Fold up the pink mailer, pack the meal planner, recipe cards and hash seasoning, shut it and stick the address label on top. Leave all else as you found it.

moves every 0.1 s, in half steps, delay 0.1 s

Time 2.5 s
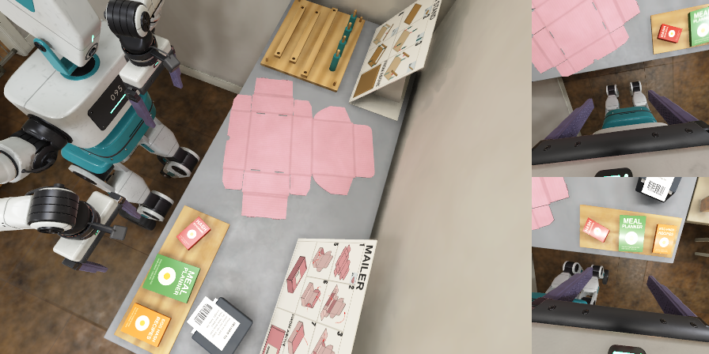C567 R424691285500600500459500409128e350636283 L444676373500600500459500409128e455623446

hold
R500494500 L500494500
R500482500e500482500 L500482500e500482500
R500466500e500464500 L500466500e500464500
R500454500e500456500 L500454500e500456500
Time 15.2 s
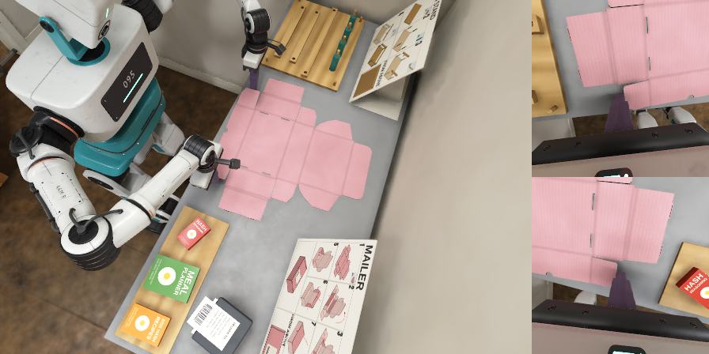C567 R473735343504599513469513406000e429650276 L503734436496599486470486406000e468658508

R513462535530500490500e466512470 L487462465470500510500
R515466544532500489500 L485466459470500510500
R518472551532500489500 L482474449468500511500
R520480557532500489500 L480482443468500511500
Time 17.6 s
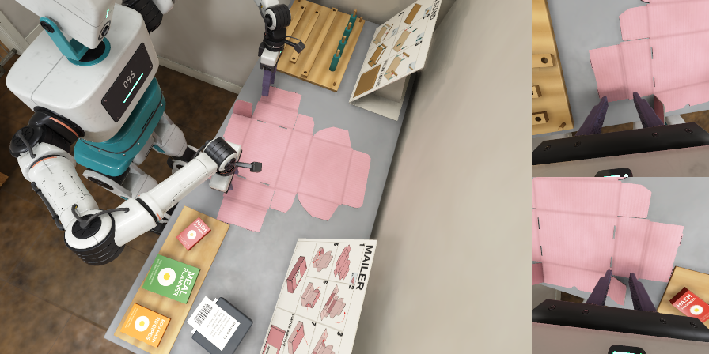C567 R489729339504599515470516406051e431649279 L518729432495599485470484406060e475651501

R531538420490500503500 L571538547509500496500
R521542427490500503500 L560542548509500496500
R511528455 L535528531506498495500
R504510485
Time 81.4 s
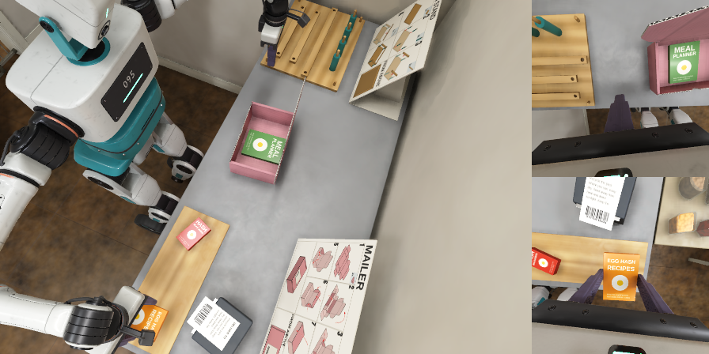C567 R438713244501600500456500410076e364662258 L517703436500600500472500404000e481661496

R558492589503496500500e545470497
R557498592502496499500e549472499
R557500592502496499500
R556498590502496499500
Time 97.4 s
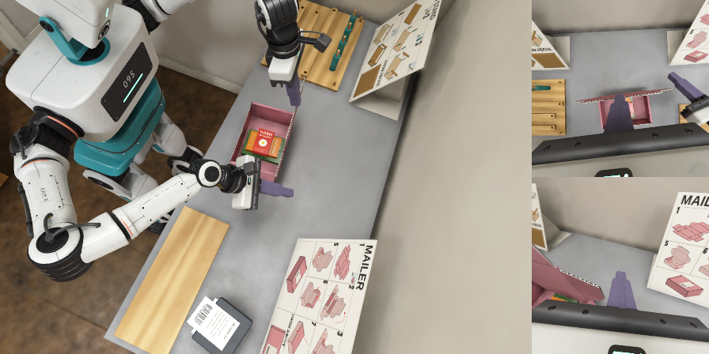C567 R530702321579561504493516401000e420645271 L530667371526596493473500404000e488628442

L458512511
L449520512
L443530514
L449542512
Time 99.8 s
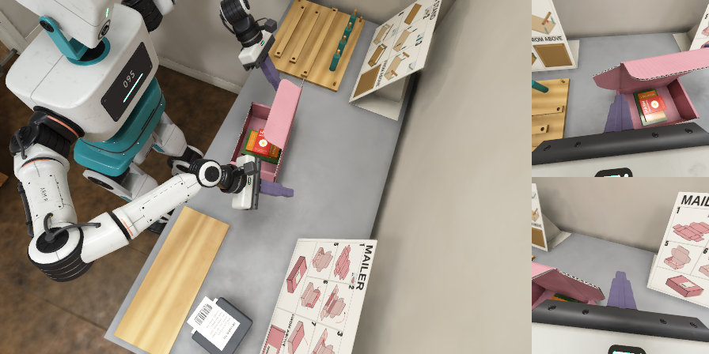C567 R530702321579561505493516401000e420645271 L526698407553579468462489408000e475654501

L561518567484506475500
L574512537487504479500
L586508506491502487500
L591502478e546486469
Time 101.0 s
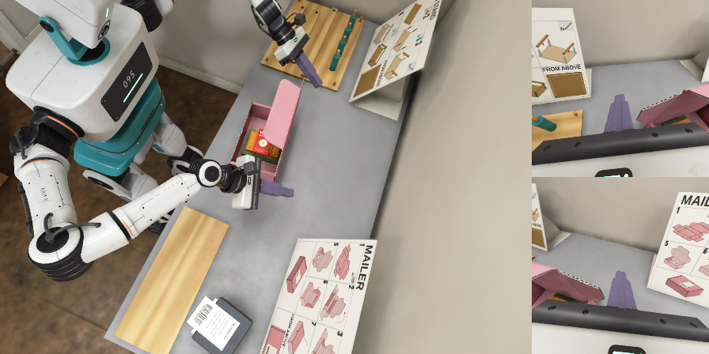C567 R530702321579561504493516401000e420645271 L557702414565561455454484413000e470661507

R514502522 L499500476
R504500519 L493500483
R493498515 L487500489
R487500512 L485500496
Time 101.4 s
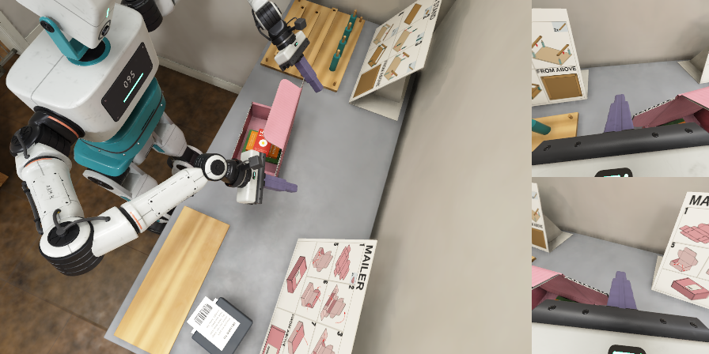C567 R533702325579561504493516402000e424645274 L556702409565561455454484413000e473660504

R484500512 L479502498
R479500515 L473502497
R475500521 L466502495
R473500527 L463502490
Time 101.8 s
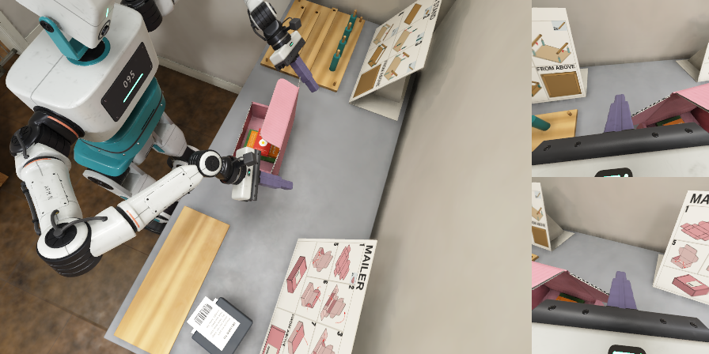C567 R529702327579561504493516401000e422645273 L553702410565561455454484413000e472661506

R472500536 L458502484
R472500540 L455502479
R477502544 L457502475
R483502545 L462502471
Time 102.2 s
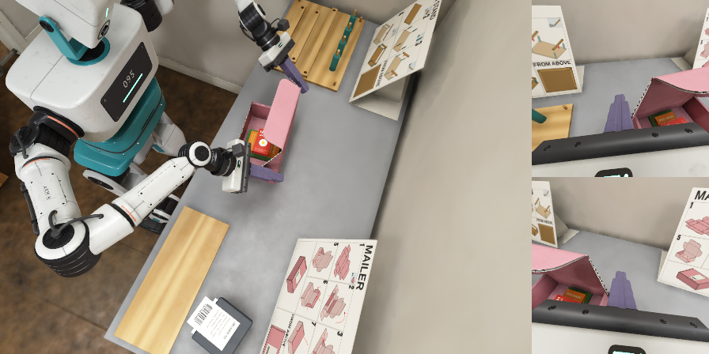C567 R523702333579561505494516401000e422645273 L544702408565561454454484413000e470662507

R488502541500500503500e521486522 L469502471
R492500533 L476502473e515490487
R496500528 L480502480
R493500525 L484502485
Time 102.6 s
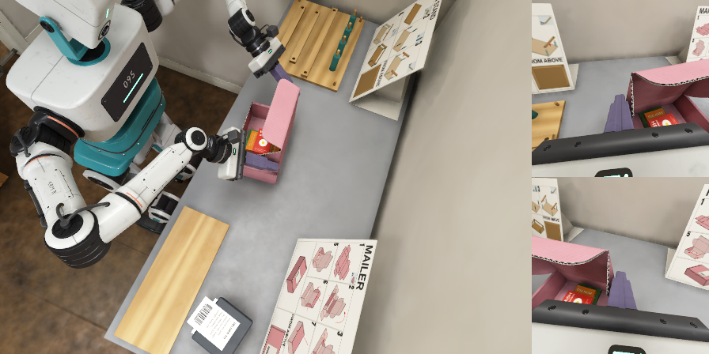C567 R520702341579562504493516401000e427643277 L537702402565561454454484413000e473661505

R481504521 L472506493
R465510523 L459510498
R452520525 L445522503
R446534527 L439534505501504504500
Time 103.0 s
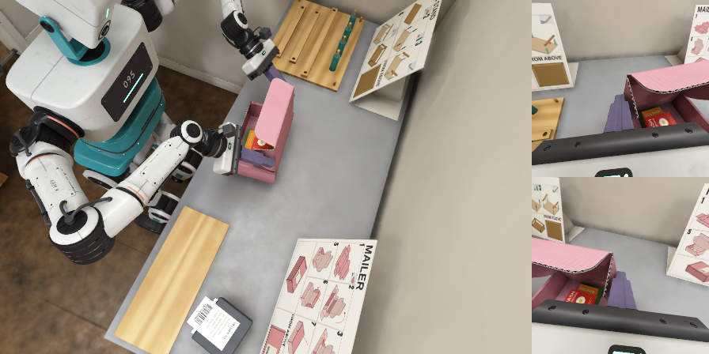C567 R516703344579561503492515401000e428642278 L532703402567560456455485412000e472661505

R452546525504496509500 L445546503502504513500
R462554523506494518500 L457554499504504519500
R473564520508494524500 L468564496505504524500
R479566515508496524500 L478566497505506524500
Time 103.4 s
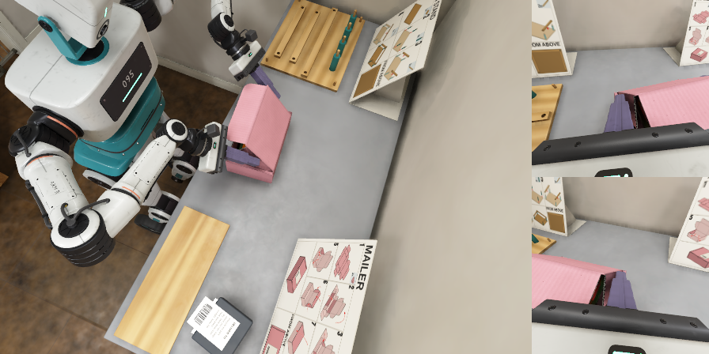C567 R506709347577564503491516402000e428645277 L522710405564564457456484411000e469663508

R488542504506496515500 L490542503502506516500
R492514489 L498512514500504507500
R494494468502498499500e467494475 L510492530500502500500
R495482456498500494500 L518480539498500494500
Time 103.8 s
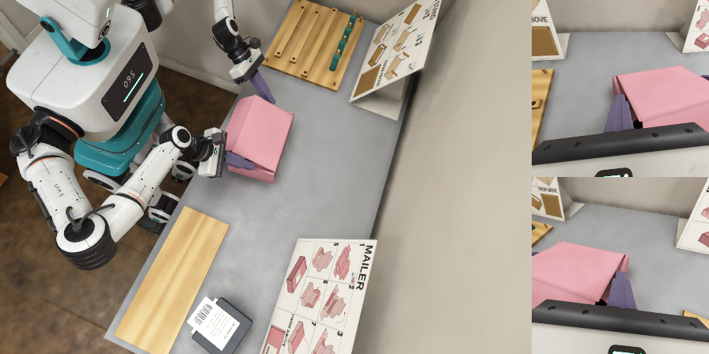C567 R502718346570571507491518402000e425647274 L520718408556571457456482412000e466664511

R496486471 L513486525
R499494488499500498500 L504496509
hold
hold
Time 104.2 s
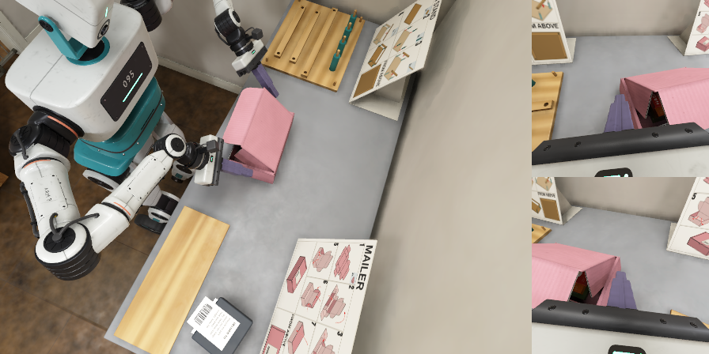C567 R502715341572570506492518402000e421647272 L522715412558569457456482412000e462665513

hold
R475478511508502511500 L514486495499498513500
R449454522517506523500 L527470490500496527500
R437444526519506526500 L529462486499496533500
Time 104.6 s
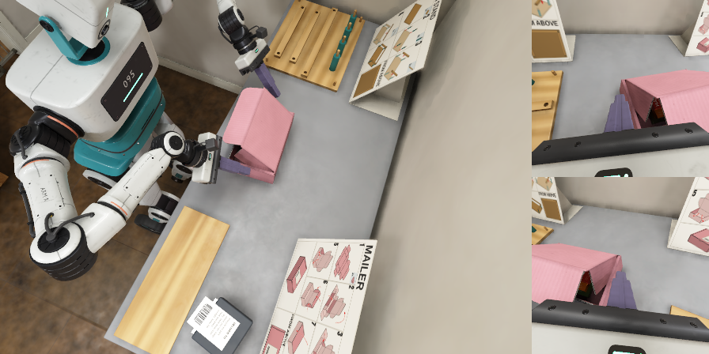C567 R498712342568573509489521403000e420645272 L524713412553573457458479412000e463664512

R437444526518506529500 L527462486498496531500
R437444526518506529500 L527462486498496531500e537466466
R440444529517506527500 L523464483499498533500
R450452544517506523500 L514470468501500532500
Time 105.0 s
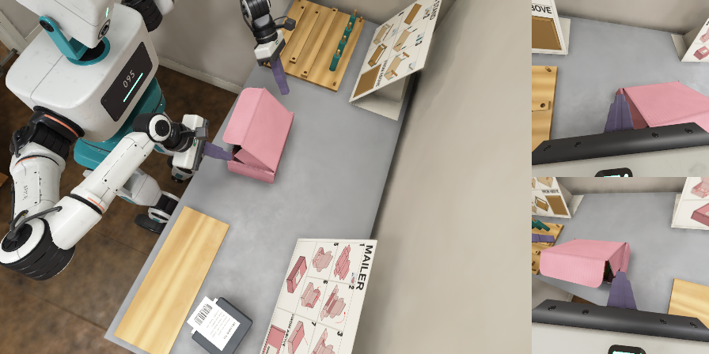C567 R484699348553583516479531407000e414637271 L530705408535584458467468411000e472658505

R466462562512506516500e517462530 L502482452502502530500
R491482576505506504500 L489494434507506530500
R513500585501506494500 L478502419508510529500
R523510589497504490500 L471508412507510527500
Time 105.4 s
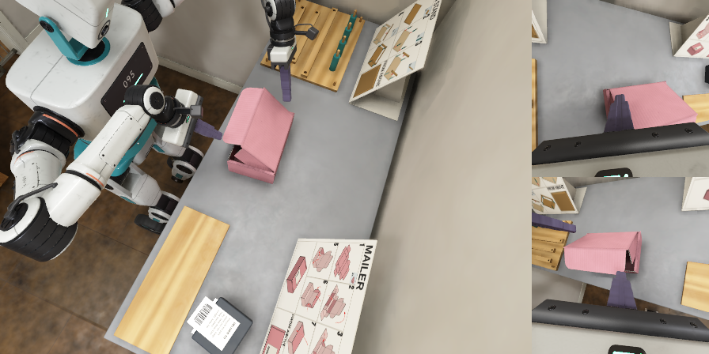C567 R479693362547586519472535411000e417629278 L529701396512591460472465411000e483652491

R528512589497504485500 L466512413506510525500
R528514589495506484500e556470597 L463514418507508522500e532490412
R528520579495506484500e548476599 L462516424506506518500
R519530546499504488500 L468520456501504509500
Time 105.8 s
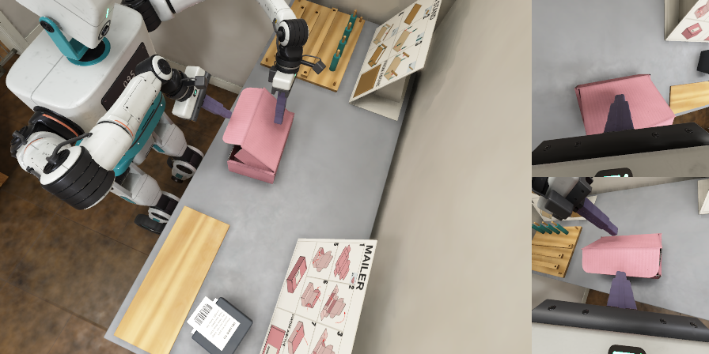C567 R485696382556581514472535411000e432622298 L521704377492593465473464411000e493649470

R511538515 L479522491500502503500
R509544499502498503500 L488514504
R514548495503496508500 L492510503
R523546491504496509500 L492510503
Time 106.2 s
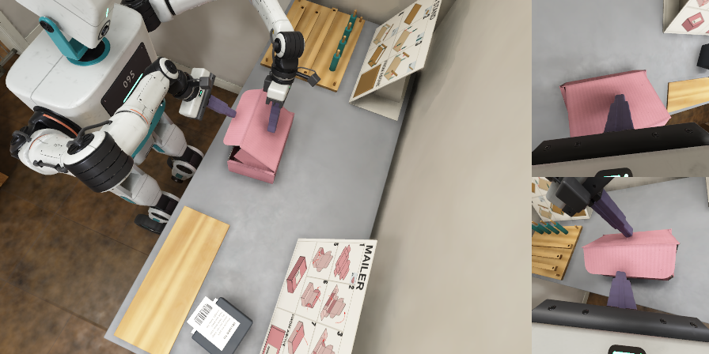C567 R488705385557581514472536411000e438624306 L517707374489593466473464411000e494650466

R527538490503496510500 L494510502
R529526489501496509500 L494510502
R529518489502496506500 L492512503
R517518493501498504500 L491518504
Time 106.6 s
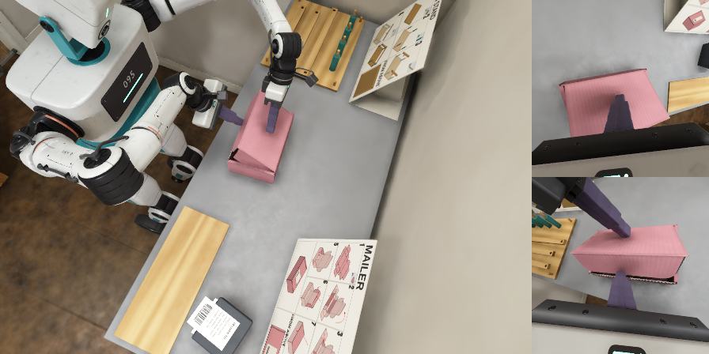C567 R493713384551584518473536411000e441631303 L516708375490593465473464411000e494650467

R503518498 L488524504
R494518502 L488524504
R487514502 L491524504
R465500496e490484497 L494520502
